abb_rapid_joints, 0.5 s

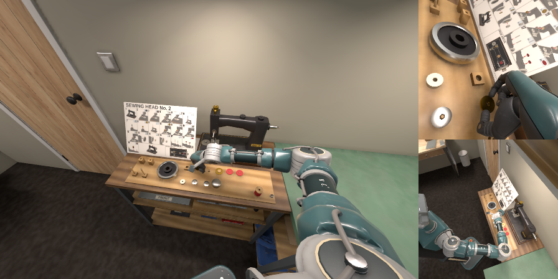R joints 57 49 -82 100 41 -47 43, 560 -129 23, 0 0 -100, 94 35 0, 16, tips 17 25 107, 17 67 108, 7 44 66, -10 41 59, -21 40 54. Torso joints 728. Base. Head -21 44. Camera 131 -33 654, 68 -25 -69, -35 -94 0
MoveAbsJ [56.9,49.2,-82.0,99.6,40.6,-46.9,43.5], vmax, fine, tool0;
g_MoveTo 15.9;
Set_thumb [17.5,24.9,106.7];
Set_index [17.1,67.3,108.1];
Set_middle [6.7,44.1,65.7];
Set_ring [-9.8,40.8,59.0];
Set_little [-21.1,40.0,53.5];
Set_torso [728.3];
Set_base [0.0,0.0,0.0];
Set_head [-20.6,43.7];

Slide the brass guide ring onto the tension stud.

MoveAbsJ [57.9,55.6,-79.9,106.3,37.5,-42.0,39.4], vmax, fine, tool0;
g_MoveTo 1.3;
Set_thumb [17.0,27.6,105.2];
Set_index [17.7,61.5,106.0];
Set_middle [6.6,44.1,64.8];
Set_ring [-9.8,42.0,57.8];
Set_little [-20.6,40.8,52.7];
Set_base [-0.2,0.0,0.0];
